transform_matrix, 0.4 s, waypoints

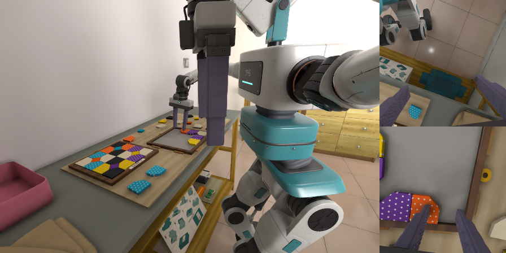R 405 -330 843, 13 -7 -99, 87 -47 14, 50. L 321 299 1081, 0 0 -100, 0 100 0, 128. Base. Camera 361 590 1180, -2 -94 -34, -100 3 -4
right matrix: 0.478 0.869 0.126 0.405 0.878 -0.474 -0.068 -0.330 0.000 0.144 -0.990 0.843; gripper: 0.050
left matrix: -1.000 -0.002 0.001 0.321 -0.002 1.000 -0.001 0.299 -0.001 -0.001 -1.000 1.081; gripper: 0.128
base: 0.000 0.000 0.000

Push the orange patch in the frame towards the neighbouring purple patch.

right matrix: 0.479 0.872 0.100 0.398 0.878 -0.476 -0.052 -0.328 0.003 0.112 -0.994 0.854
